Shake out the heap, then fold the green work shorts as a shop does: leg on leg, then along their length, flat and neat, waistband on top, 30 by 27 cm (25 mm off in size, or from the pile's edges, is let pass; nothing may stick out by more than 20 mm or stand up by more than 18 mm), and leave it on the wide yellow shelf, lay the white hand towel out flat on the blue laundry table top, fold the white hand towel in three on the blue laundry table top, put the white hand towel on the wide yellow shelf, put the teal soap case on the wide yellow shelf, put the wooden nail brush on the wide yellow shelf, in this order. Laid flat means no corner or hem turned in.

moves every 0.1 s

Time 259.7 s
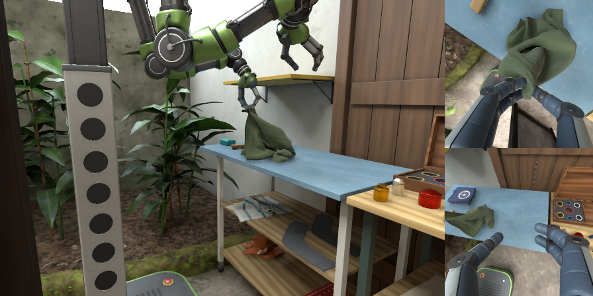C510 R566473463550571549570500429051t500465645i512534646m488534647e472467433 L530508555501600499587499450003t500523643i512504645m488503645e433465536

L503499509 B494495501
L503499507 B495496501
L502499505 B496497501
L501499505 B497497500
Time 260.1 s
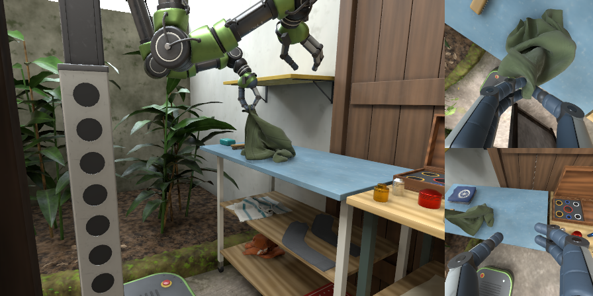C510 R565473461550571550570500429051t500465645i512534646m488534647e471467431 L530508556501600500587499450003t500523643i512504645m488503645e434464535

L500499504 B497498500
hold
hold
hold
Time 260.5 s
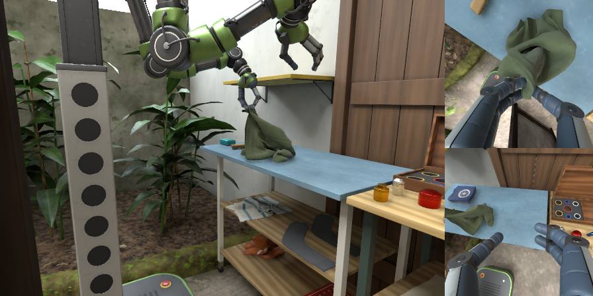C510 R565473460550571550570500429051t500465645i512534646m488534647e471467430 L530508556501600500587499450003t500523643i512504645m488503645e434464534

hold
hold
hold
hold
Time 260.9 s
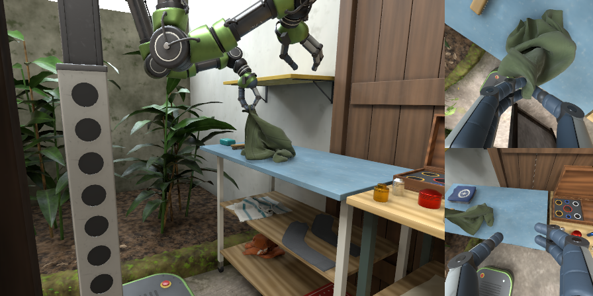C510 R565473460550571550570500429051t500465645i512534646m488534647e471467430 L530508556501600499587499450003t500523643i512504645m488503645e434464534

R496503503 L498492500501500499500
R493508508500498499500 L499484500502500499500
R489514514501497499500 L499473500503501498500
R486519518501496499500 L499465500504501498500
